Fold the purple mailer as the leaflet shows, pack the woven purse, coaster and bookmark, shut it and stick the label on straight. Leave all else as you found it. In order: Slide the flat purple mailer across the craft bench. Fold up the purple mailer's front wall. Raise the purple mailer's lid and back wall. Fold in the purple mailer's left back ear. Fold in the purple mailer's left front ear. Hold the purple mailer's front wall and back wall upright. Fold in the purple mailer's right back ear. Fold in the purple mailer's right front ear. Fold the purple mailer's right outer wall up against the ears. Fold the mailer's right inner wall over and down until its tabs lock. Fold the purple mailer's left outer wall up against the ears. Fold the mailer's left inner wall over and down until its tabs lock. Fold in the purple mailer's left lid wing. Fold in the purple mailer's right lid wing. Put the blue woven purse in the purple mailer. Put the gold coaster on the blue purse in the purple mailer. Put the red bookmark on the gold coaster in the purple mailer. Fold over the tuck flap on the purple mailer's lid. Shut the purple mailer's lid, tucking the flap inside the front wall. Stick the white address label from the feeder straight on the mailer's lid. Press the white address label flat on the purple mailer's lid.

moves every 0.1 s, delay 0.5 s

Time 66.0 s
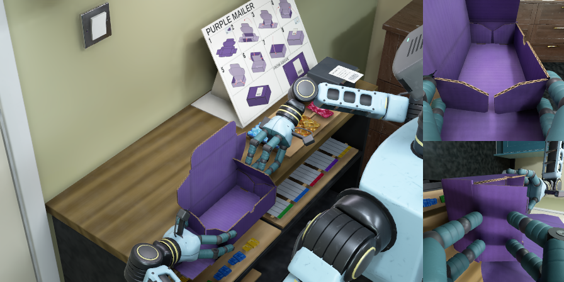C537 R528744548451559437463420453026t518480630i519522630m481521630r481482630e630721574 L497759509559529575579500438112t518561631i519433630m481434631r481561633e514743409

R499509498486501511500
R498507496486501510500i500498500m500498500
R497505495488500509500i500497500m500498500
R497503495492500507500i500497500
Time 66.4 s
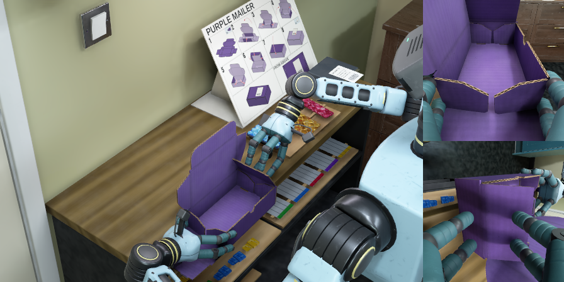C537 R528746549454566441459425448045t518470631i519530631m481530631r481470631e629720575 L497759509559529575579500438112t518561631i519433630m481434631r481561633e514743409

Ri500497500m500499500
R499501498i500497500
hold
Ri500497499
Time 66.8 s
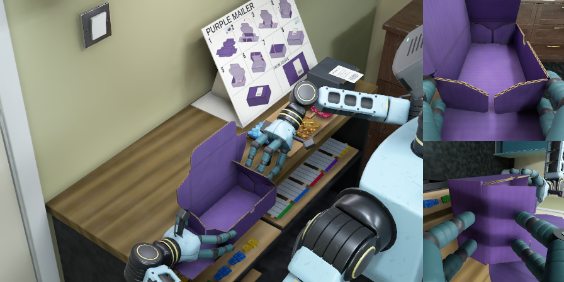C537 R527748548447550432469413461042t518472631i519530631m481529631r481472631e632725571 L497759509559529575579500438112t518561631i519433630m481434631r481561633e514743409

Li501533506m501536506r501465504
R499501498501500499500i500498499 Lt500481504i501530506m501533506r501468504
R498501496507500494500t500504499i500494499m500495499r500506499 Lt499484503i501525506m501528506r501473504
R496502493516500487500t500508498i500489498m500489498r500511498 Lt499486503i501521505m501525505r501477504
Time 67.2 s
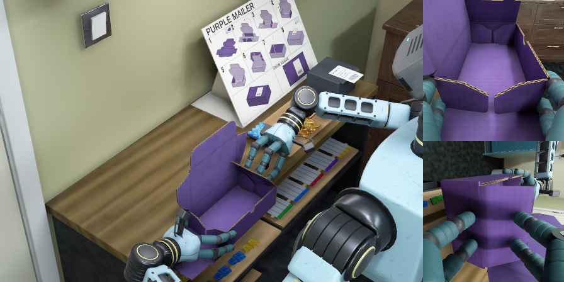C537 R527748547445545430472411464040t518472631i519528631m481528631r481472631e632727570 L497759509559529575579500438112t518561631i519433630m481434631r481561633e514743409

R495502492523500482500t500510498i500486497m500486497r500514497 Lt499488503i501519505m501522505r501479504
R494502491526500480500t500506499i500492498m500491498r500509498 Lt500489503i501517505m501520505r501481504
R494502491527500480500t500503500i500498500m500497500r500506499 Lt500490503i501516505m501519505r501482504
R494503491527500480500i500501500r500504499e461476506 Li501515505m501518505r501483504
R495505492527500480500i500502501 Lt500490503i501514505m501517505r501483504
R495506493527500479500m500501500 Li501514505m501517505r501484504
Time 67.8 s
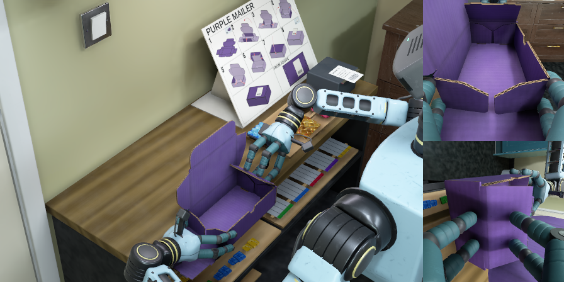C537 R526749546451561437462421452029t518476630i519522630m481523630r481476630e629723573 L497759510559529575578500438112t518561631i519432630m481433631r481562632e514743409

R496507493527500479500 Lt500491503i501514505m501517505r501484504
R496508494528500478500i500499500 Lt500491502i501514504m501517505r501484504
R497509495530500477500t500502499m500501501 Li501514504m501517505r501484504
R497509496531500476500i500499500 Li501513504m501516505r501484504
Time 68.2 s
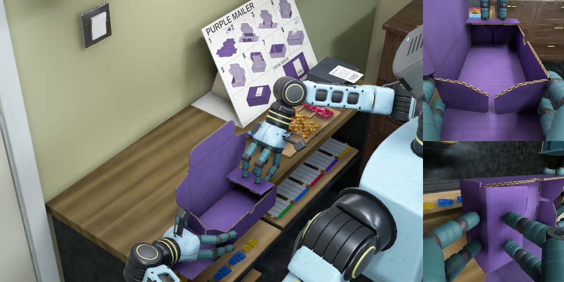C537 R525751545469587460446450432026t518477630i519520629m481519629r481478630e617715576 L497759509559529575578500438112t518562631i519432630m481433631r481562632e514742409

R498508497529500479500r500504499e450478473
R499506498524500483500t500503499m500499500r500506499e460477476
R500504499516500489500t500504499i500499500m500497499r500508498e475482484
Rt500505499i500498499m500496499r500509498
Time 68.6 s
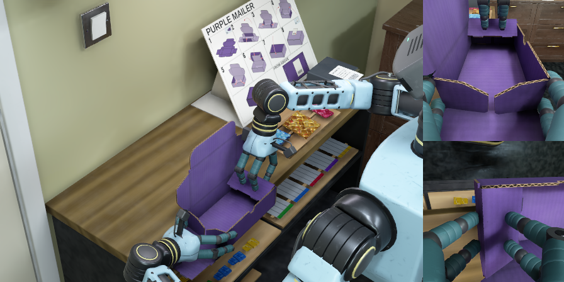C537 R525753544494599490438489422026t518477630i519520629m481520629r481478630e600708572 L497759509559529575578500438112t518562631i519432630m481433631r481562632e514743409

Rt500505499i500497499r500509498
hold
hold
R501501500499500501500
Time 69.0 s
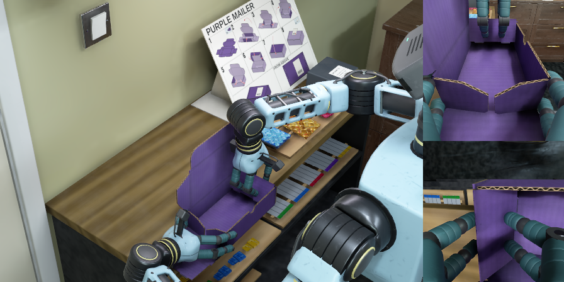C537 R524755544516597519440524424025t518478630i519519629m481520629r481478630e586701564 L497759509559529575578500438112t518562631i519432630m481433631r481562632e514742410

R501502501t500508497i500491497m500491497r500514495
R501503502497500502500t500509497i500490497m500489497r500515495
R502504502496500503500t500513496i500486495m500485495r500519493
R502505502495500504500t500512497i500488497r500519493
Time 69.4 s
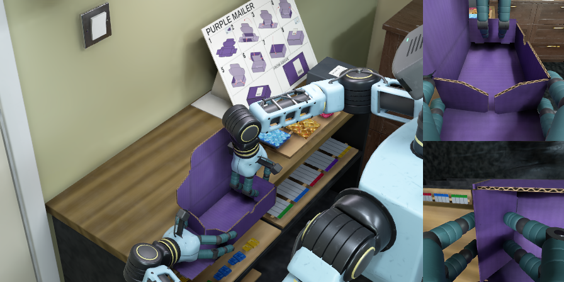C537 R525755544517596521440527425024t518479630i519518629m481519629r481479630e585700564 L497759509559529575578500438112t518562631i519432630m481433631r481562632e514743409

R502505502495500504500t500512496m500489496r500519492
R502504502493500505500i500491497r500519492
R502504502491500506500t500511496i500490496m500489496r500519492
R503503503489500508500i500488495m500487495r500519492
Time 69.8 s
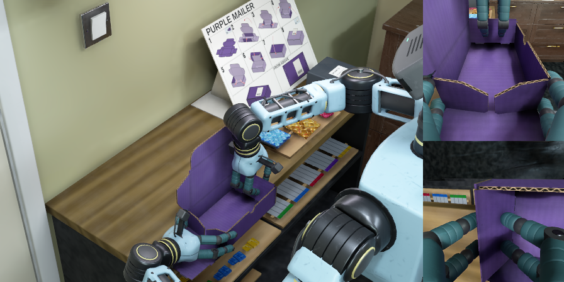C537 R525756545515597519440524424015t518482628i519513627m481513628r481483629e587701565 L497759509559529575578500438112t518562631i519431630m481433631r481562632e514743409

R503503503488500509500t500511496i500486494m500485494r500520491
R503503503489500509500t500511496i500484493m500483492r500520491
R503502503492500507500i500482491m500481491r500520491
R502502502495500504500t500510496i500480489m500479489r500520490
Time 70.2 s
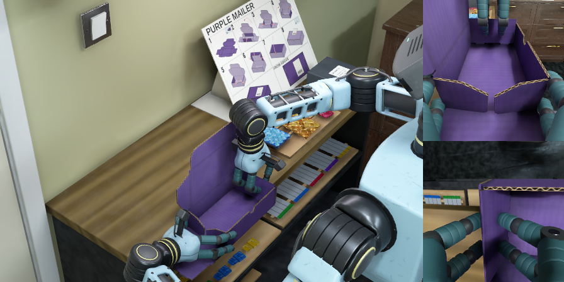C537 R525756545510599512439515423010t518485628i519512628m481512628r481486628e591702568 L497759509559529575578500438112t518562631i519431630m481433631r481562632e514743410

Rt500510496i500478488m500477488r500520490
Rt500511496i500477487m500476487r500521489
Rt500511495i500476486m500475485
Rt500512495i500475485m500474485r500522488
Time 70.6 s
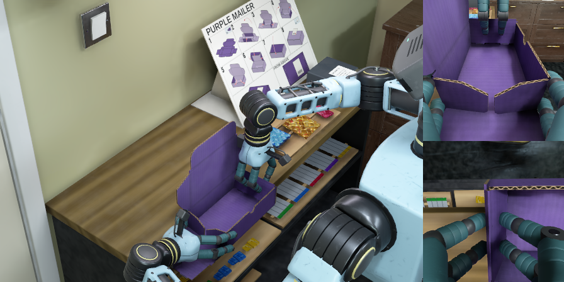C537 R526756546500600499438499422009t518488627i519513629m481513629r481488627e598704572 L497759509559529575578500438112t518562631i519431630m481433631r481562632e514743409

Ri500474484m500473484r500523487
Rt500513494i500473483m500472483r500524486
Ri500472482m500471482r500525486
R501503500501500500500t500512495i500474485m500474484r500522488 Lt500496501i501506503m501508503r501492502
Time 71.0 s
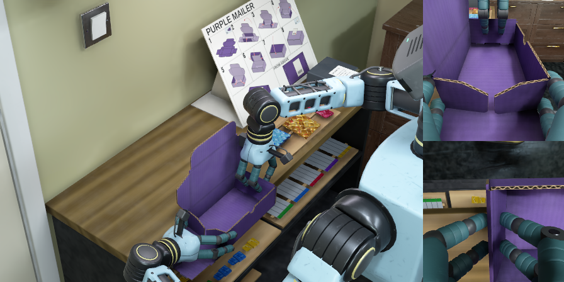C537 R526756546498600497438497422008t518489627i519513629m481513629r481489627e599705573 L497759509559529575578500438112t518562631i519431630m481433631r481562632e514743409

R501503500503500498500t500509497i500478488m500477487r500519491 Lt500499500i500501500m500501500r500499500
R500504499506499496500t500507498i500481490m500480489r500516493 Lt500502500i500498499m500498499r500502499
R499505498508499493500t500506498i500483491m500482490r500514494 Lt500504500i500497498m500496498r500504499
R499507498510500492500t500505499i500484492m500483492r500513495 Lt500503500r500503499
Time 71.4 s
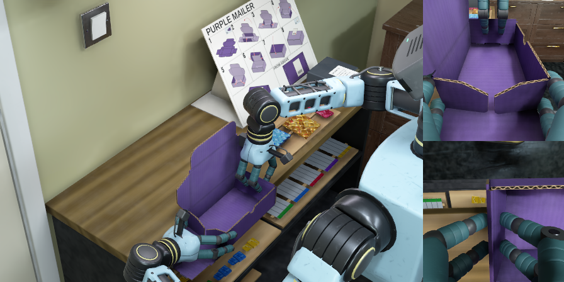C537 R526756546498600497438497422008t518489627i519513628m481513629r481489627e599705573 L497759509559529575578500438112t518562631i519431630m481433631r481562632e514743410

R499508498510500492500t500505499i500485493m500485493r500513495 Lm500498499
R500509498510500492500t500505499i500487494m500487494r500513495 Lm500501500r500500499
R500510499510500492500i500489495m500488495 Lt500502499i500503502m500502501
R500510499509500493500t500507497 Li500504502r500501499
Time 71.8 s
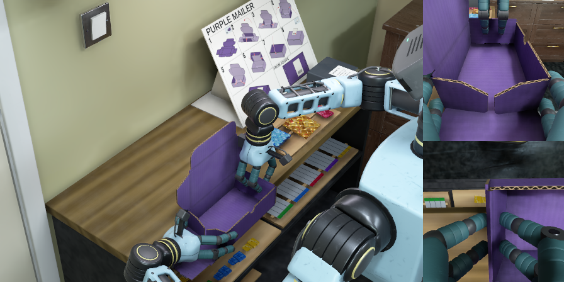C537 R526756546502600503438504422009t518488627i519513628m481513628r481488627e596704571 L497759510559529575578500438112t518565631i519429628m481430629r481564631e514743410

R501510500508500494500 Lt500502499r500502499
R501510500i500491497m500491497r500515494
Ri500492498 Lr500502500
R502508501501500499500 Li500503502
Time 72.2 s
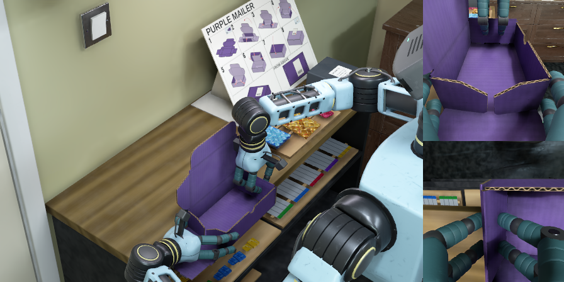C537 R526756545512598514439518423009t518486629i519510627m481511627r481486628e590702567 L498759510559529575579500438112t518567631i519428628m481430629r481566631e514743410

hold
hold
Li500504502
hold
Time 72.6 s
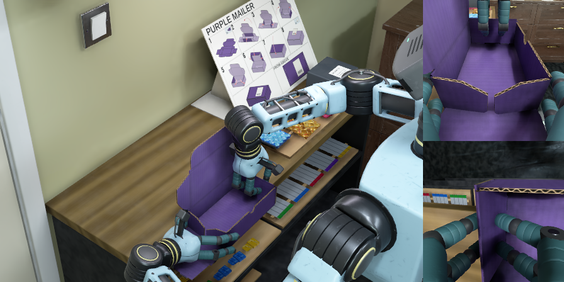C537 R525757545516596521440527425008t518484629i519508625m481509626r481484629e586702564 L497759510559529575579500438112t518569630i519429629m481430629r481568630e514743410

hold
R502508501499500500500t500506498i500498500m500497500r500511496 Li500504501
R502508501498500501500t500503499i500501501m500500501r500508497
R502508502497500502500t500502500i500503502m500502502r500505498 Li500504501
R502507502497500502500t500501500i500505503m500504502r500504499
R502505502497500502500t500501500i500504502m500504502r500503499
R502503501t500500501i500502501r500501500
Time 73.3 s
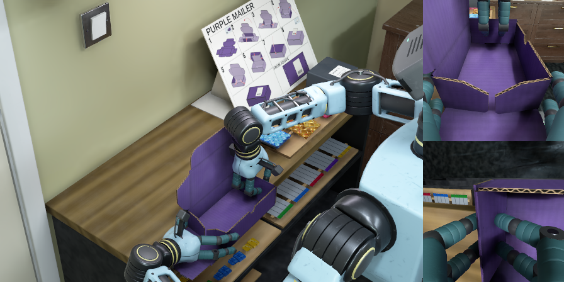C537 R525757545517596521440527425008t518484629i519508626m481509626r481484629e586702564 L497759509559529575579500438112t518569630i519430629m481431629r481569630e514743410

hold
R502501500500500500500
Ri500501500r500501500 Li500501501
Rt500500499r500500501
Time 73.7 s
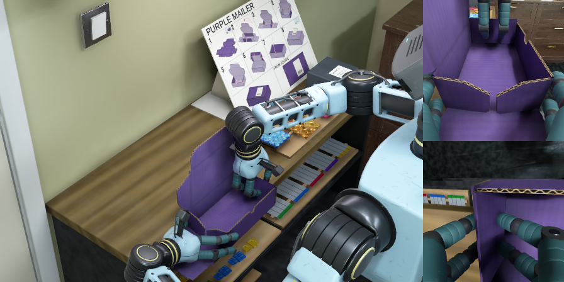C537 R525758545515597518440524424013t518483629i519512628m481513628r481484629e588703566 L497759510559529575579500438112t518569630i519432630m481431629r481569630e514743410

hold
hold
Rt500503500i500497500m500497500r500504499 Li500501500
Li500500499
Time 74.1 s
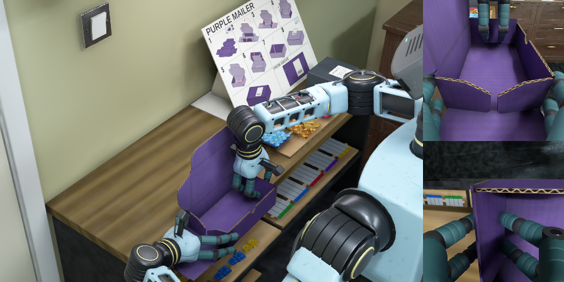C537 R525759545514598517440522423016t518482630i519514628m481515628r481483630e588703566 L497759510559529575579500438112t518569629i519433630m481431629r481569630e514743409

Rt500501500i500499500m500499500r500502500 Li500499500
R501499500t500499500i500501500m500501500r500499500
R501497500499500501500t500497500i500503500m500503500r500497500 Li500499500
R501494500498499501500t500497500i500503500m500503500r500496500
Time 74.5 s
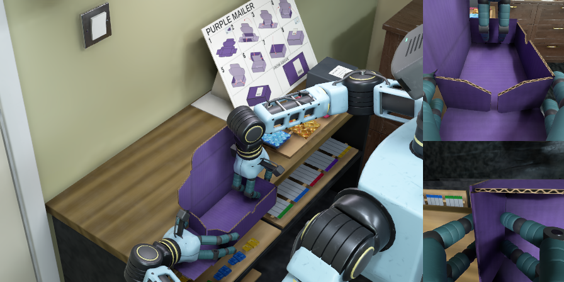C537 R525759545514597517440522423017t518482630i519515628m481515628r481482631e588703566 L497759510559529575579500438112t518569629i519432630m481431629r481569630e514743409

R501493500498499502500i500503500
R501493500r500499500
R501494499499499501500 Li500503501
Rt500500499
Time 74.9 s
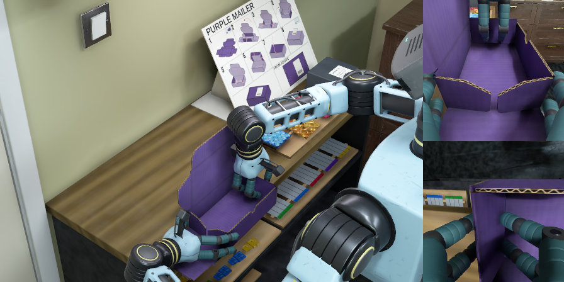C537 R525759545514597517440522423017t518482630i519515629m481515629r481482631e588703566 L497759510559529575579500438112t518569629i519431630m481431629r481569630e514743409

Lt500498501i500504501
Ri500499499m500499499
R501499500 Lt500497501
Li500504502
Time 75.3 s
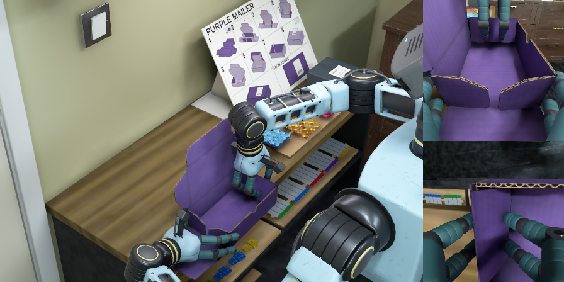C537 R525757545512598516440520422024t518478630i519518629m481518629r481479631e589702567 L497759510559529575579500438112t518570629i519429629m481431629r481569630e514743409

Rm500498499
Lt500497502
Rt500501500i500499500 Li500505502
Rm500498500r500502499 Lt500496502
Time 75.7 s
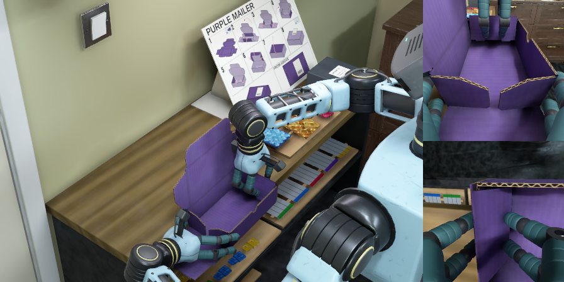C537 R525756545512598515441519422024t518478630i519519629m481519629r481478631e589702567 L497759510559529575578500438112t518571629i519430629m481431629r481569630e514743409

hold
Rt500502500 Li500505503
R502500500m500498500 Li500506503
Ri500499500 Lt500496501
Rr500503499
R502499500
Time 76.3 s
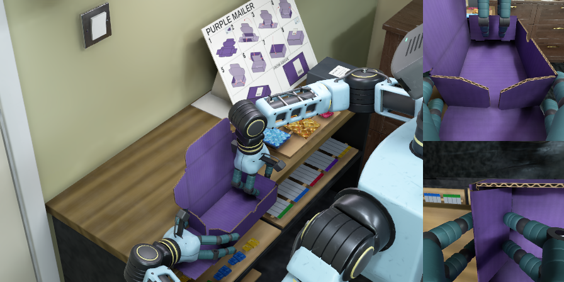C537 R525756545512598515441519422024t518478630i519518628m481518628r481478631e589702567 L497759510559529575578500438112t518570629i519430629m481431629r481569630e514743409

hold
Li500507503
Rt500501499 Li500507502
R501499500498500501500t500500499m500499499r500501500
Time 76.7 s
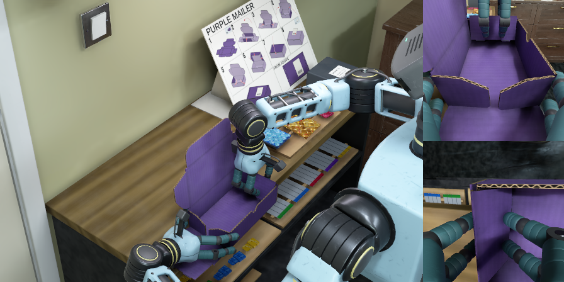C537 R525756545512598515441519422024t518478630i519518628m481518629r481478630e589702567 L497759510559529575578500438112t518569629i519430629m481431629r481569630e514743409

R501498500493500506500i500499500 Li500507502
R502497501485500511500t500495500i500505501m500505500r500495500 Lt501496502
R502496502478500517500t500493501i500509502m500508502r500494500e538508522
R503495502473501520500t500492501i500511502m500511502r500493500e546513522
R503494502472501521500i500511502m500510502 Lt500496502
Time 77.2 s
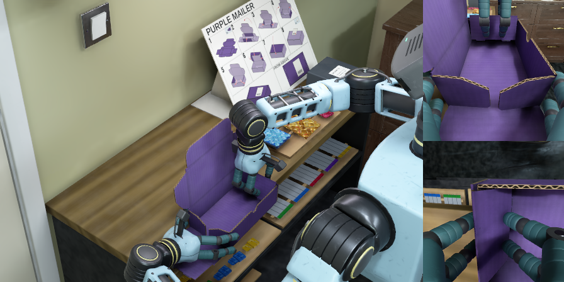C537 R525756545512598515441519422023t518479630i519518628m481518629r481479630e589702567 L497759510559529575579500438112t518569629i519431629m481431629r481569630e514743409

R503494503472500521500t500498501i500505501m500509502r500497500 Li500505502
R504495504473500520500i500501500
R504496504473500520500t500502500i500496500m500498500r500503500 Li500504502
R504496504474500520500t500506499i500490499m500489498r500510499
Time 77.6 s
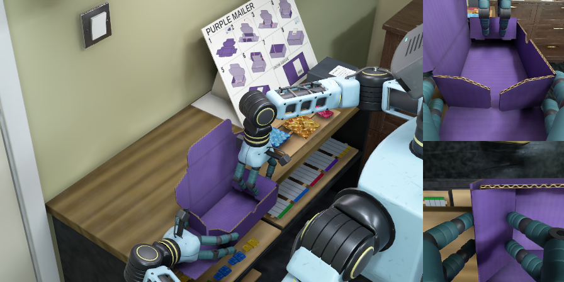C537 R525755545495600493440491421037t518472630i519525630m481524630r481473631e600705573 L497759510559529575578500438112t519569629i519432630m481431630r481569630e514743409

R504497504474500520500m500488498 Lt499496501
R505498505473501520500t500506499i500492498m500490498r500509498
R505499506473501520500t500505500i500494499m500493499r500509499
R506501507472501521500t500505500i500495499m500495499r500508499
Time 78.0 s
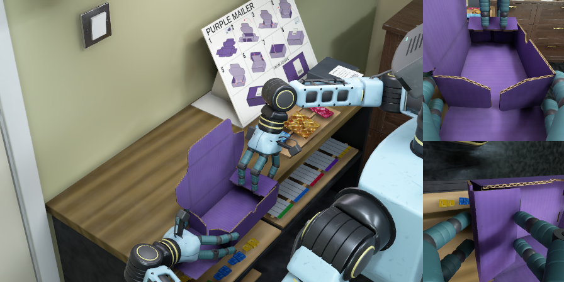C537 R526753545472588462446453430044t518469631i519529631m481532632r481469631e617712577 L497759510559529575578500438112t519569630i519432630m481431630r481569630e514743409

R506504508471500522500m500495499r500508499 Lt500497502
R507506507473500521500t500504499i500497499
R506506506476501519500t500505499i500496499m500495499r500508498
R504504503484501513500i500497500r500506499 Lt501497501
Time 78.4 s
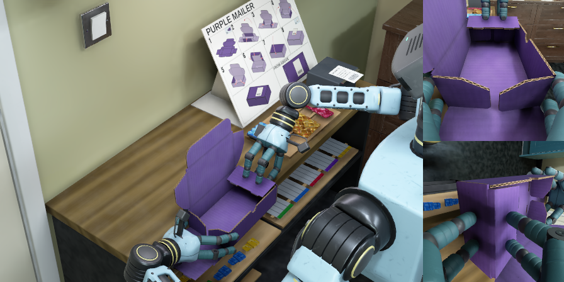C537 R527751546454564438461423450029t518475630i519520630m481521630r481476630e629719575 L497759510559529575579500438112t518568629i519431629m481431630r481569630e514743409

R502502500t500500501i500502501m500502501r500501500
Rt500498501i500505501m500505501r500496501e498501499
Rm500506501r500495501 Lt500498501
Rt500495501i500508502m500508502r500492502
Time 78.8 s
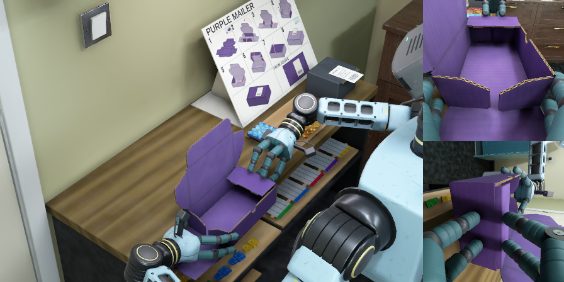C537 R528752549442529424482404477022t518479630i519517629m481517629r481481630e634729569 L497759510559529575579500438112t518569630i519431629m481431630r481569630e514743409

Rt500494501
Rt500494501
R500500498501499499500t500498501i500500501m500500501r500500501
R500500499502499498500i500498499m500498499r500502499
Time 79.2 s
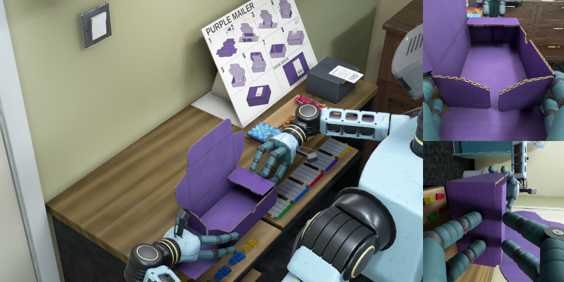C537 R529752550440520423488402484024t519479630i519519630m481519630r481481630e634731567 L497759510559529575579500438112t519569630i519431629m481431630r481569630e514743410

R500501499504499497500t500510498i500485496m500486496r500514496
R500501499506499496500t500520493i500472488m500472488r500528488 Lt500497501
R500501499508499494500t500526489i500465482m500465482r500535482
R500502498509500493500t500515494i500477489m500478490r500521490
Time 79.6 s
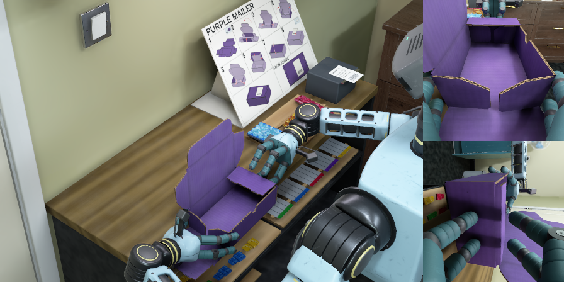C537 R529752549440520422487402484035t519474631i519525631m481524631r481476631e634731567 L497759510559529575579500438112t519569630i519431629m481431630r481569630e514743410

R500506497511500492500t500505499i500485494m500486494r500509497
R499508498512500491500t500486507i500511505m500510505r500485507
R499508498511500491500i500512506r500485507
R499508497509500493500t500489505i500512505
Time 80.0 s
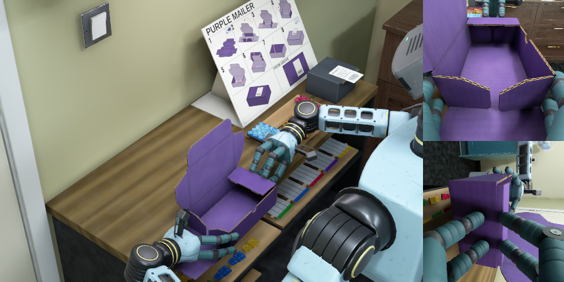C537 R529752549442527423484404478001t519492626i519509626m481508626r481497624e633729569 L497759510559529575579500438112t519569630i519431630m481431630r481569630e514742410

Ri500508504m500504503 Lt500497501
Ri500506503m500502502 Li500507503
hold
Li500508504
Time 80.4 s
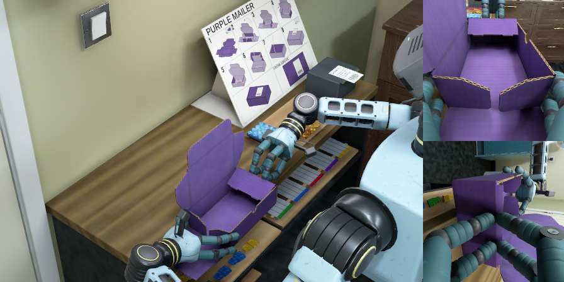C537 R529753550445542427475409467013t519487629i519515630m481515629r481490628e633725571 L497759510559529575579500438112t519569629i519431629m481431630r481569630e514743410

Ri500503501 Li500509504
hold
Ri500502500m500499500 Li500510504
Li500511505
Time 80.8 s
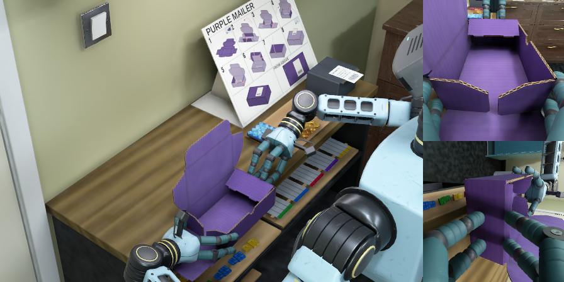C537 R529754550446546429472411463021t519483631i519520632m481519631r481483631e633724572 L497759509559529576579500439112t518569629i519428628m481431630r481569630e515743409

Rt500495500i500506500m500504500r500495500
R499502495497500502500i500507501m500505501 Li500512505
R499502496492500505500i500508501m500506501
R499500496487500509500m500506501 Li500513505
R499499496485500511500t500498500i500509501m500509501r500497500
R499498497485500511500i500503500m500510502r500498500
R500497499488500509500i500498499m500509501 Li500511504
R500497498497500503500i500496499m500501500e498501500 Li500509503
